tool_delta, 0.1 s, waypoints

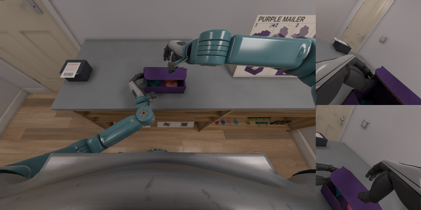R 46 321 358, -21 96 19, -23 -24 94, 47, tips 15 16 124, 21 78 126, 4 78 125. L -73 415 377, 36 15 92, 92 10 -38, 0, tips 16 -37 124, 22 -52 124, 4 -51 125. Base. Head 0 63. Camera 1278, 0 89 45, 100 0 0

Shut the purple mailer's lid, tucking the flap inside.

R530507520508482500501t500500500 L499501501500498500500t501485495i498509496m500506497 B500500500 E499499
